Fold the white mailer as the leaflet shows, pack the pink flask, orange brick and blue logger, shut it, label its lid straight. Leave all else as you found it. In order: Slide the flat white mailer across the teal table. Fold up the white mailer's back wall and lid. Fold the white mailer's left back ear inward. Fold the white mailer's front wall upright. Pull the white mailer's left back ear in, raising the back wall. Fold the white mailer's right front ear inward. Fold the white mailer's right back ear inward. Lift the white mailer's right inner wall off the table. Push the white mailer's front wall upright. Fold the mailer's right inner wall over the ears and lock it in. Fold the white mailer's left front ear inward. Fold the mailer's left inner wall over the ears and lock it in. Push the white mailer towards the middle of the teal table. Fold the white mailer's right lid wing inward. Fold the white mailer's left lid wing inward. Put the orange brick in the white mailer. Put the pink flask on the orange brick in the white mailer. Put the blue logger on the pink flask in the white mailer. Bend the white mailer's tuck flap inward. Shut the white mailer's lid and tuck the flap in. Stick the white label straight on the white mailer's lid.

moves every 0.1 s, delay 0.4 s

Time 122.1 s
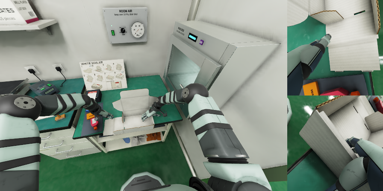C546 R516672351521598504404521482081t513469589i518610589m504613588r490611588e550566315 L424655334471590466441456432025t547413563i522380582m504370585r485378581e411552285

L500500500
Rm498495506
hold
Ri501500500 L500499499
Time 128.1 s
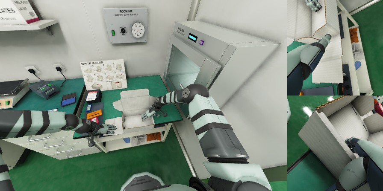C546 R516672351519598504404519481081t513469589i518610590m503611591r490611588e551566315 L434656308481597483435474428026t547413563i523379581m504371585r485380584e397546272

L496534480512491492500
Rm498494505 L497538487511493494500
L497540495508495496500
L498534506506498497500
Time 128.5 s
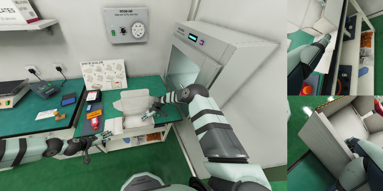C546 R516672351519598504404520481081t513469589i518610590m503610591r490611588e551566316 L431664297497600496448495415026t547413563i523379581m504371585r485380584e381559256

Rm498495505 L499523515
L499510519502500499500
L499500518
L500489514501500499500
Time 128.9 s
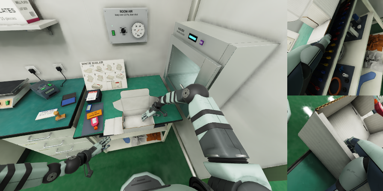C546 R516671351519598504404520481081t513469589i518610590m503610591r490611588e551566316 L430681293505599510456511411026t547413563i523379581m504371585r485380584e377578250

L502479508502500499500
L506472504504500498500
L510468504507500497500r500500499
L514468504508500496500e494495485
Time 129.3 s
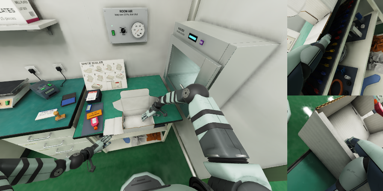C546 R516671351519598504404520481081t513469589i518610590m503611591r490611588e551566316 L429684300506599513456514411026t547413563i523379581m504371586r485379584e380583255

Rm498495505 L518472505508500496500i500499499e496499489
L517478505507500496500r500500499
L513485504505500497500r500497496
L505495502
